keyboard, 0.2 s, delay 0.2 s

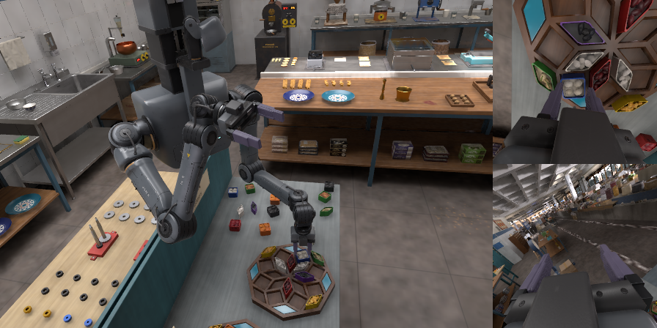R 23 367 706, 79 8 -60, -60 26 -76, 94. L 147 1067 929, -1 100 0, -100 -1 8, 45. Base. Camera 1143, -5 55 83, 100 8 0

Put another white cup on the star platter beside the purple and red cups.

L> d20 w38 q2
